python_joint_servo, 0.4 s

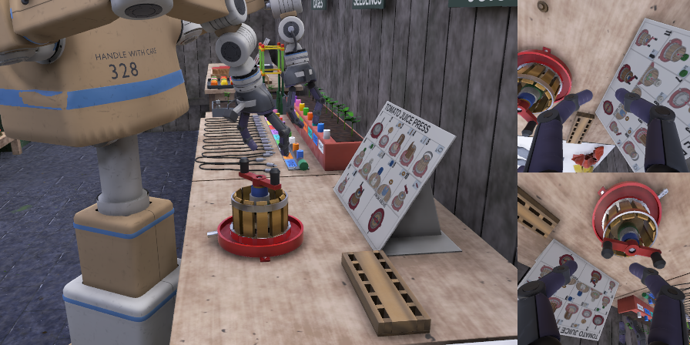R joints 106 1 -103 93 -56 6 21, 383 43 253, 11 34 -93, -96 27 -2, 69, tips 0 -44 146, 0 42 146. L joints 118 52 -116 123 -73 2 34, 376 320 254, 20 -3 -98, 57 81 10, 30, tips 0 23 146, 0 -23 146. Torso joints 593. Base. Camera 802 -898 533, -40 86 -31, 91 42 -2
right.servo_j([1.849, 0.013, -1.806, 1.627, -0.982, 0.111, 0.374])
right.gripper.move(0.069)
right.move_thumb(0.000, -0.044, 0.146)
right.move_index(0.000, 0.042, 0.146)
left.servo_j([2.062, 0.903, -2.016, 2.155, -1.267, 0.027, 0.595])
left.gripper.move(0.030)
left.move_thumb(0.000, 0.023, 0.146)
left.move_index(0.000, -0.023, 0.146)
torso.move(0.593)
base.move(0.000, 0.000, 0.000)

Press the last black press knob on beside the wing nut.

right.servo_j([1.876, 0.194, -1.807, 1.795, -0.991, 0.110, 0.353])
right.gripper.move(0.070)
right.move_index(0.000, 0.043, 0.146)
left.servo_j([2.062, 0.906, -2.017, 2.154, -1.267, 0.026, 0.592])
left.gripper.move(0.029)
left.move_index(0.000, -0.022, 0.146)
